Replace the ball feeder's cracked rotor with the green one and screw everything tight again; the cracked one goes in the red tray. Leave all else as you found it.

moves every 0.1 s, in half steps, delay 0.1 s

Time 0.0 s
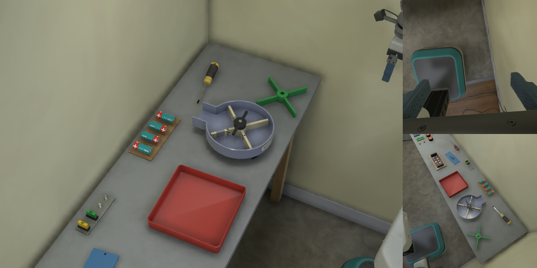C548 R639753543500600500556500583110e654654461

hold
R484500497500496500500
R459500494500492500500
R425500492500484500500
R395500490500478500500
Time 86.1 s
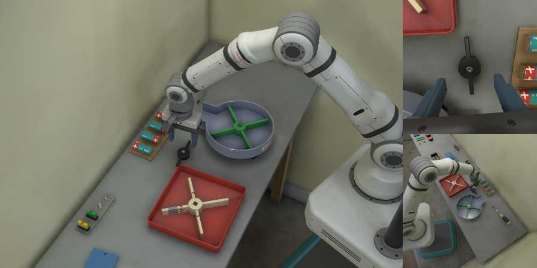C548 R481799508500600500407500536064e551682488

hold
R500518500
R499538499
R499554499499502501500
R499554499
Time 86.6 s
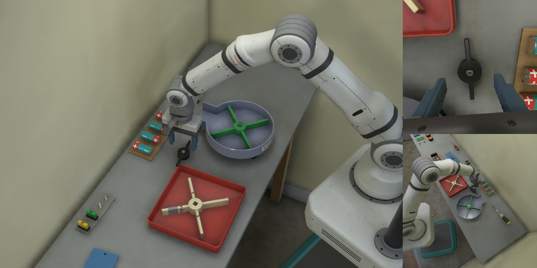C548 R481805508500600500407500536064e548685489

R500548500
R500538500
R500522500
R500508500
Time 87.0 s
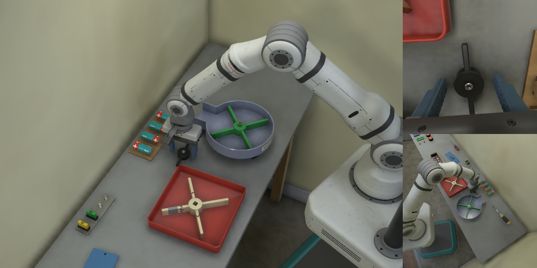C548 R481813508500600500407500537064e545690490

hold
hold
R501500499500500500470
hold
R501498499
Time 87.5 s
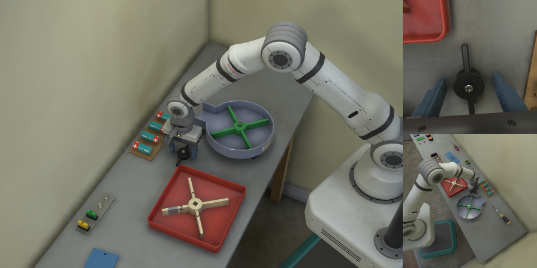C548 R481814508500600500407500537055e545690490

R501498499
hold
hold
hold
R500500500500500500493
R500500500500500500504
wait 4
R500474500
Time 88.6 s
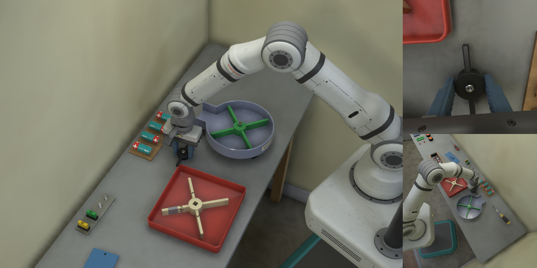C548 R481813508500600500407500537039e545690490

R500448500
R500426500
R503422500
R500418500501500499500
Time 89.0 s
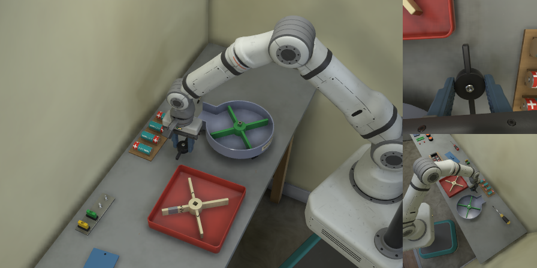C548 R481801508499600500407500537039e550683488

R501418501
R510420504
R527426510500502500500
R562446523500504500500
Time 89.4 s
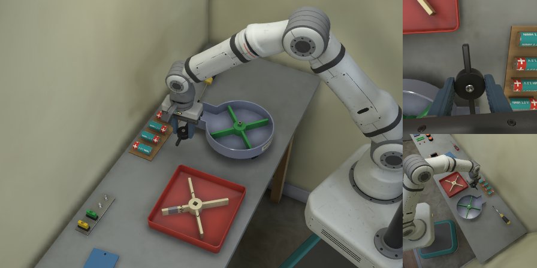C548 R483785509500600500407500537039e558675486

R593468534500504500500
R617486544500506500500
R626494547500506500500
R627502546500506497500
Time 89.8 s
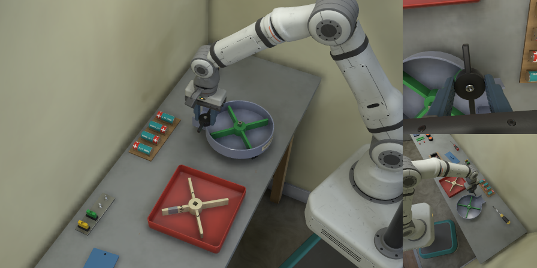C548 R505781517499600500409499541039e573665488

R619508543500506497500
R593524534
R565540523500504500500
R531548511
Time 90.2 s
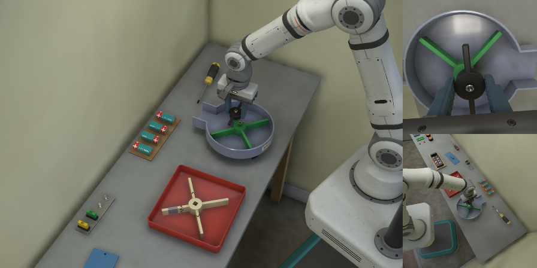C548 R524785524500600500410500544039e582661490

R510542504
R501526501
R500510500
hold
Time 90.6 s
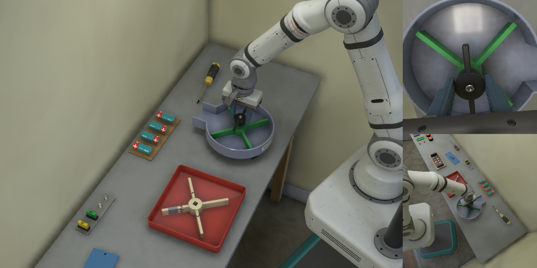C548 R525791525500600500410500544039e579663493

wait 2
R500502500
R499506499
R499508499
R500510500
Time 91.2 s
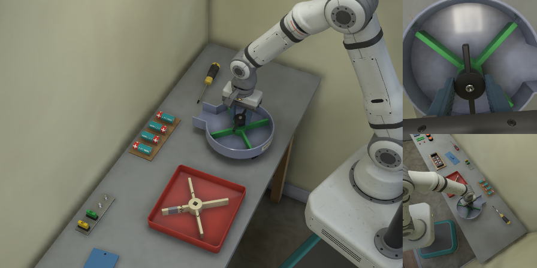C548 R525792524500600500410500544039e579664493

R500508500
R500504500
hold
hold
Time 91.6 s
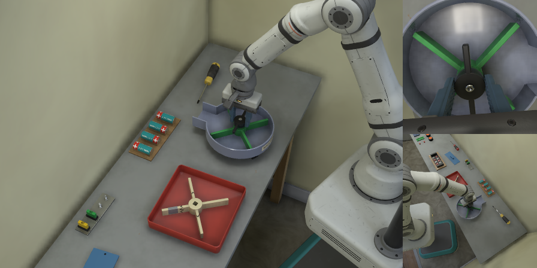C548 R525793524500600500410500544039e578664493

hold
R501500501
R501502501
R501504501
R501506501
R501508501
R501510501
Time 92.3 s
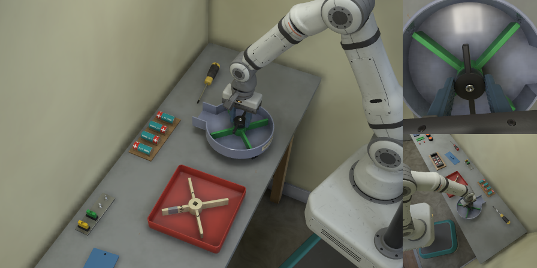C548 R525794525499600500410500544039e577664494

R501510501
R501508501
hold
hold
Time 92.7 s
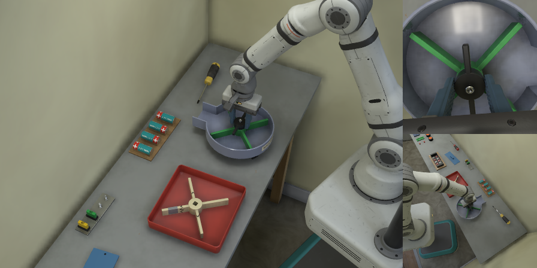C548 R525795525499600500410500544039e577665494

R500500500500500500500
hold
hold
hold
R500500500500500500519
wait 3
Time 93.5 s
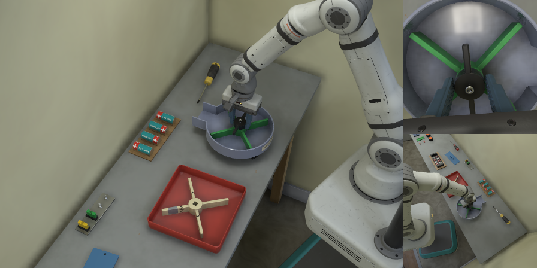C548 R525795525499600500410500545051e577665494

hold
hold
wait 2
R501474501501500499490
R500448506501504499500
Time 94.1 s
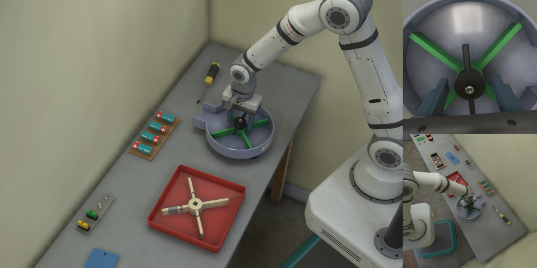C548 R525794525500600500410500544058e578664494

R491430525500530500500
R484436549500558500500
R477460571500580500500
R476484578500590500500
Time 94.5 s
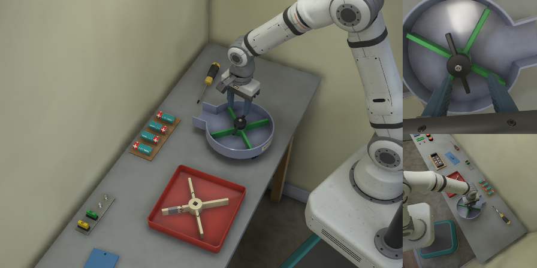C548 R523782533500600500431500572048e582662494

R474498579500594500500
R474500579500596500500
R474500579500596500500
R476500580500596500500
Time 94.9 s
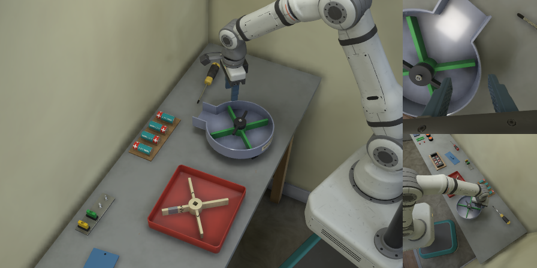C548 R517782549500600500490500599048e577668503

R474500582503596500500
R474500582503596500500
R474500579501596501500
R476500580500594500500
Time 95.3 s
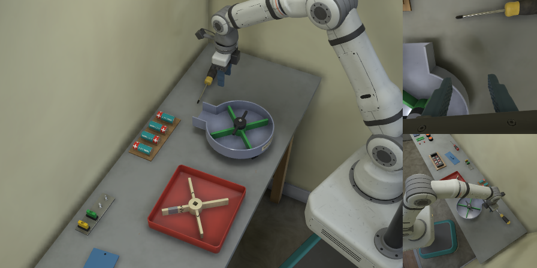C548 R512782566500600500554500584048e572676512

R476500580500594500500
R474500579503596500500
R474500579503596500500
R474500579501596501500
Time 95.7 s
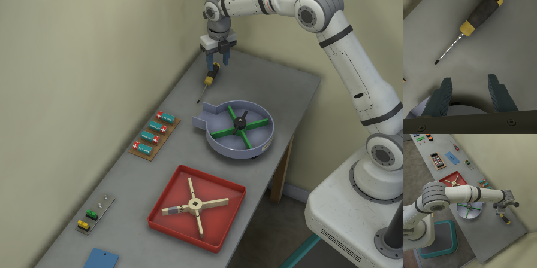C548 R507782582501600500594499533048e567686522

R476506580501594501500
R477516573501588501500
R483530554500566500500
R489540534500540500500
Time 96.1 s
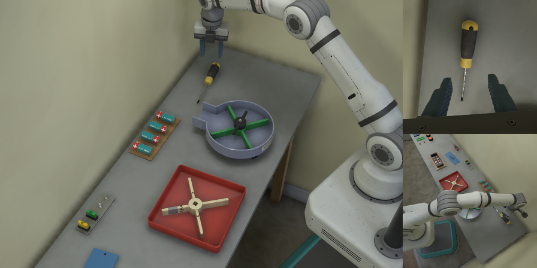C548 R502785596500600500597500475048e563700531

R496528516501518501500
hold
hold
hold
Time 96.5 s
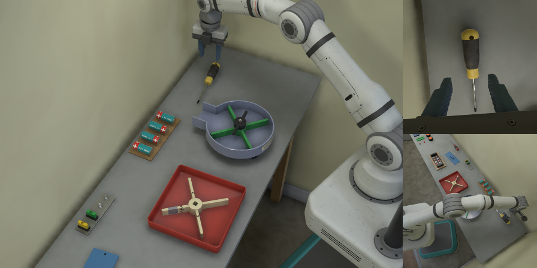C548 R502788598500600500594500467048e562703532

hold
hold
R506518511
R513542524500502500500
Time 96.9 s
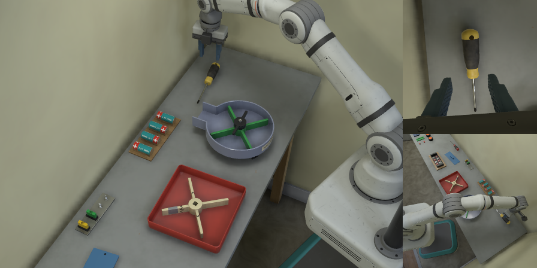C548 R502789599500600500594500467048e562703533

R521568538499504499500
R522580543
R518578533500502500500
R510570518
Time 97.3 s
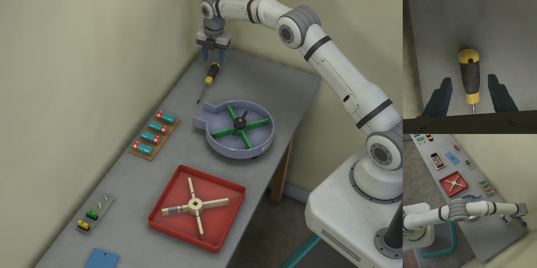C548 R506804606500600499594500465048e562714539

R504556507
R503546503
R500526500
hold
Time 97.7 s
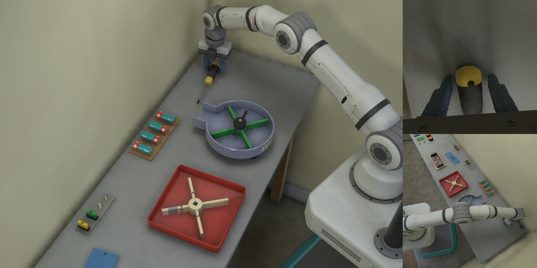C548 R507814607500600500594500465048e561719541

hold
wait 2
R500500500500502500460
R500500500500502500460
R500500500500500500460
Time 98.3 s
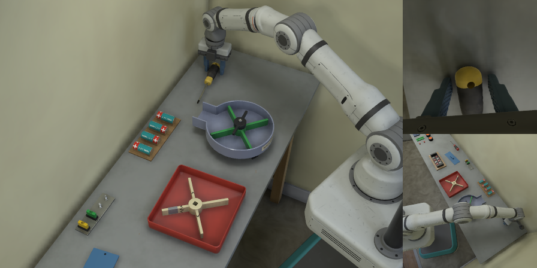C548 R506814607500600500593500464046e561719541

R501498499500500500460
hold
hold
hold
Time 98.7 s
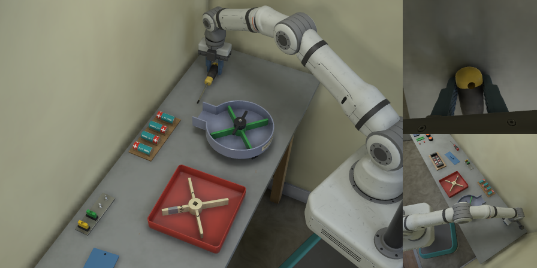C548 R507814607500600500593500464033e561719541

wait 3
R500472500511500494500
R499442499524498490500
R494404489541498485500
R494386480551500480500
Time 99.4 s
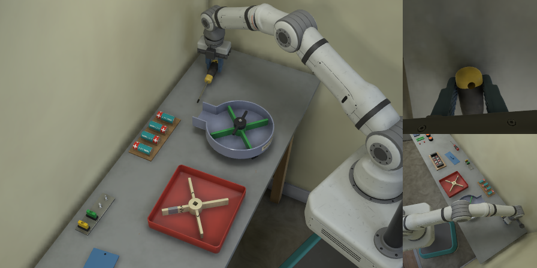C548 R506806607505599511594500465033e560709535

R490384470561500476500
R486394460565500475500
R478404446568500472500
R473408433572502471500
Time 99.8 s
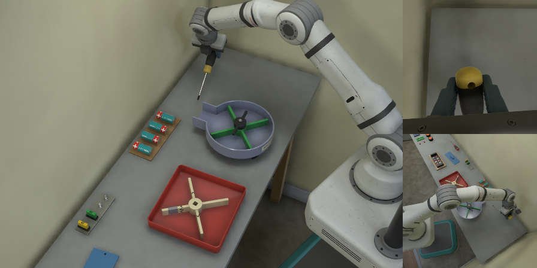C548 R504785601519584550593500464033e557692517

R468414414581502468500
R459422399588502466500
R454446391585502466500
R457478397577502469500
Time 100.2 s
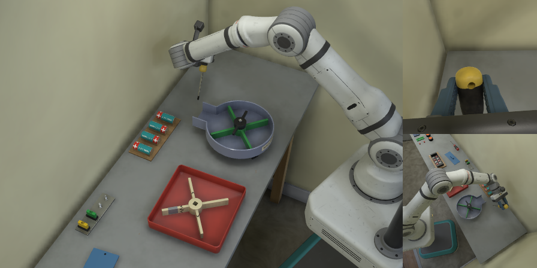C548 R498768583534539586593500463033e545694499

R471514428554502478500
R486536460528502489500
R499530487510502496500
hold
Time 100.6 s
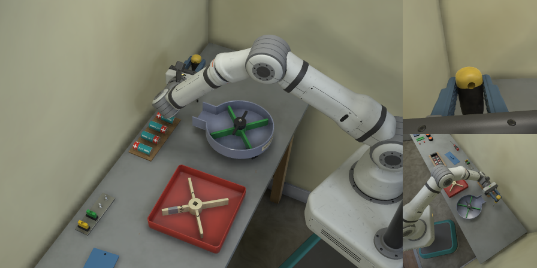C548 R492770570538505592592500462033e536706495

R501514501
hold
hold
R499516496493500501500
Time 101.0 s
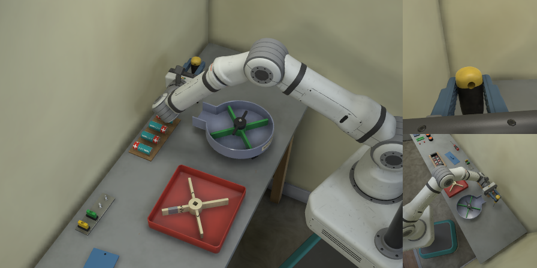C548 R492770569538504592592501462033e536706495

R496518490486500503500
R494520483479502507500
R493522479475502508500
R493524479470502510500
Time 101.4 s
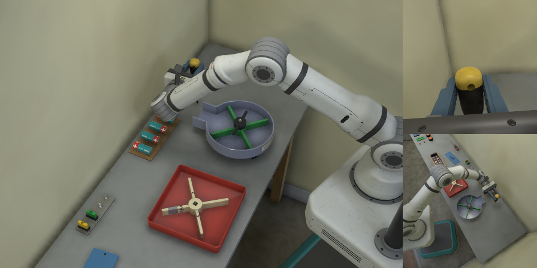C548 R491770566538514592592502462033e537703493

R494526480467500510500
R496528484460502511500
R500528489456502513500
R501528496450502515500
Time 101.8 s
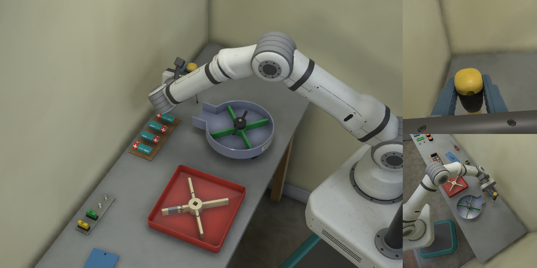C548 R489772563535537586592501462032e541696491

R504528499446500517500
R501528499443500520500
R500528500443502522500
R500528500443502522500
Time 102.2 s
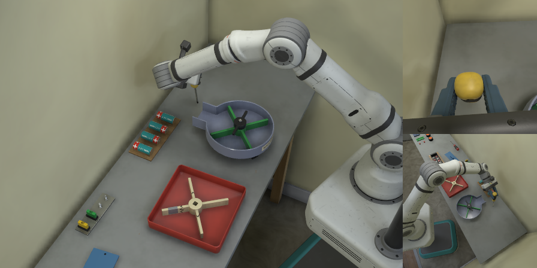C548 R489774562529568568592500461032e548688495

R500528500446500522500
R499528499450500521500
R499528499452500520500
R499528499453500518500
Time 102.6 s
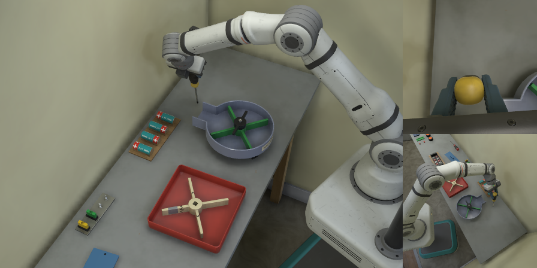C548 R489775561518589542592500461032e554684500

R500526500457500517500
R499526499462500515500
R499526499467500513500
R499526501477500508500
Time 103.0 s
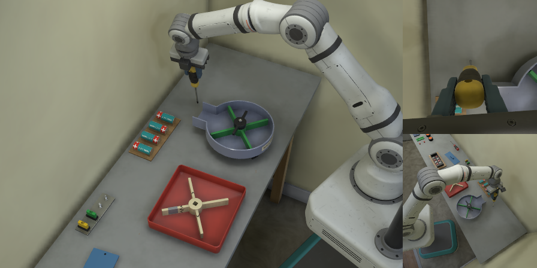C548 R489775561509597521592500462032e557683505

hold
hold
hold
R499502499492476503500
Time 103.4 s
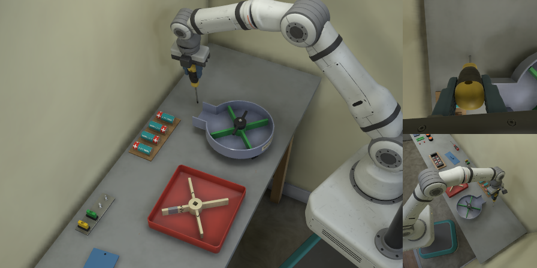C548 R489775561508598518592500461031e558684506

R496474499487446504500
R496432499483414503500
R497394497483394500500
R499380496484382496500
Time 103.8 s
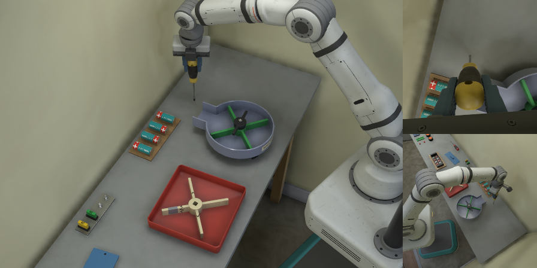C548 R488764560499600510599499513031e563679506

R501386493486378494500
R514408483487376493500
R527432473492376494500
R541462462496376496500
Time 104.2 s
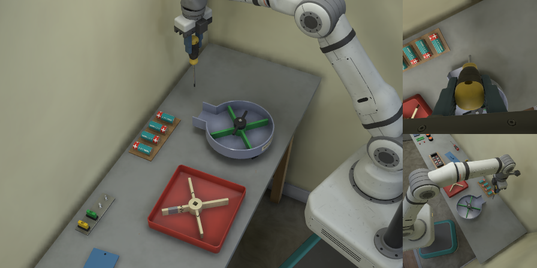C548 R491745557499600500555500584031e567675505

R550482451499376496500
R557494444500376497500
R560498444499374499500
R561500445499374499500
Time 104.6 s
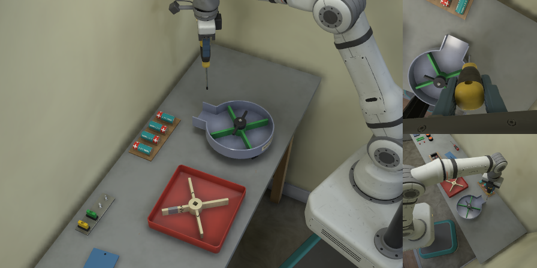C548 R501742547500600500472500596031e577665497

R560500444499376499500
R558500442499376499500
R560498444499376499500
R561498445497376500500
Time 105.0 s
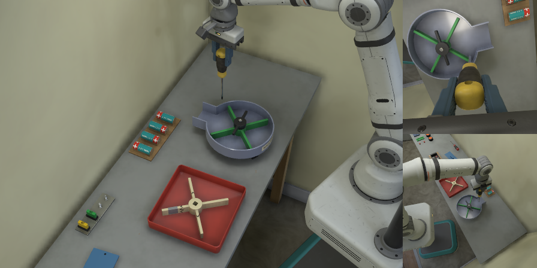C548 R513743535501600500409500540031e589658488

R560498444497376500500
R558500445500378500500
R555502448500384500500
R545506458499406499500
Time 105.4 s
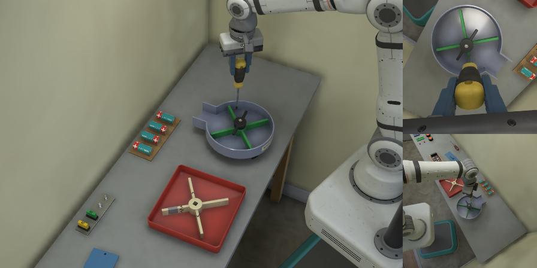C548 R525743524500600501409500459031e601653480

R530510470499432499500
R514510486499464499500
R506504494
hold
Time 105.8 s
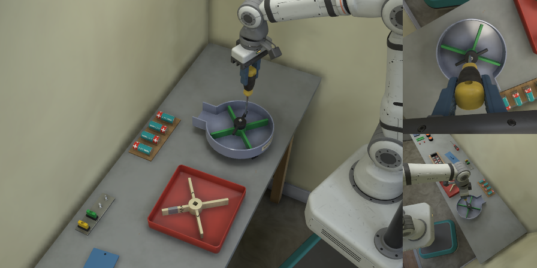C548 R529744520501600500426500432031e604652477

hold
R491506508
R483514517500500503500
R482520518
R489518511
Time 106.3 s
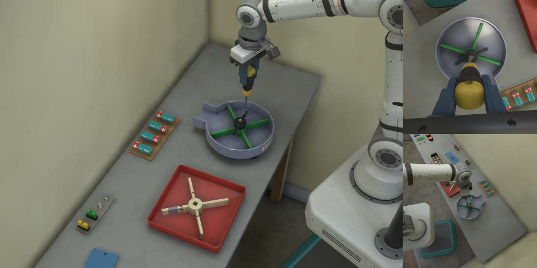C548 R527746523500600500426500432031e602653479

R496516504
R499514501
R500512500
R500510500
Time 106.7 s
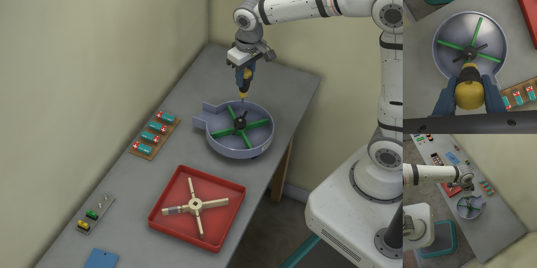C548 R526750524500600500426500433031e600653480

R500508500
R500506500
R500504500
R499504499500508500500
